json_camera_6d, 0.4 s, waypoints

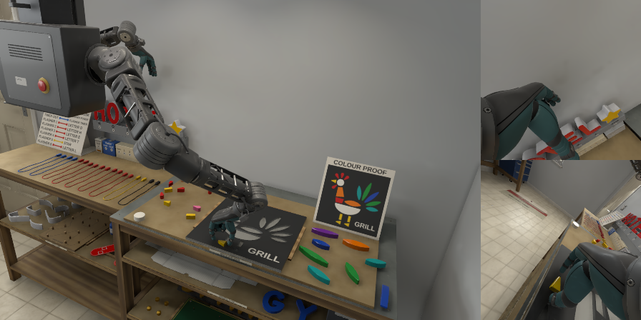R -66 278 1128, -6 92 39, -91 -21 35, 31, tips 15 15 125, 15 77 126, 6 45 66, -10 42 59. L -458 -417 1582, -7 92 38, -41 33 -85, 96, tips 15 12 123, 21 -106 124, 4 -106 125, -13 -107 122. Base. Camera 737, 7 -92 -38
{"right": {"position": [-0.066, 0.278, 1.128], "rotation": [-0.405, 0.336, -0.850, -0.912, -0.213, 0.350], "gripper": 0.031, "thumb": [0.015, 0.015, 0.125], "index": [0.015, 0.077, 0.126], "middle": [0.006, 0.045, 0.066], "ring": [-0.010, 0.042, 0.059]}, "left": {"position": [-0.458, -0.417, 1.582], "rotation": [0.911, 0.216, -0.351, -0.407, 0.325, -0.854], "gripper": 0.096, "thumb": [0.015, 0.012, 0.123], "index": [0.021, -0.106, 0.124], "middle": [0.004, -0.106, 0.125], "ring": [-0.013, -0.107, 0.122]}, "base": [0.000, 0.000, 0.000]}

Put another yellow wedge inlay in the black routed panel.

{"right": {"position": [-0.080, 0.253, 1.136], "rotation": [-0.393, 0.339, -0.855, -0.917, -0.209, 0.339], "gripper": 0.030, "thumb": [0.015, 0.015, 0.125], "index": [0.015, 0.078, 0.126], "middle": [0.006, 0.044, 0.073], "ring": [-0.010, 0.041, 0.065]}, "left": {"position": [-0.458, -0.418, 1.582], "rotation": [0.911, 0.216, -0.351, -0.407, 0.325, -0.854], "gripper": 0.096, "thumb": [0.015, 0.012, 0.123], "index": [0.021, -0.106, 0.124], "middle": [0.004, -0.106, 0.125], "ring": [-0.013, -0.107, 0.122]}, "base": [0.000, 0.000, 0.000]}
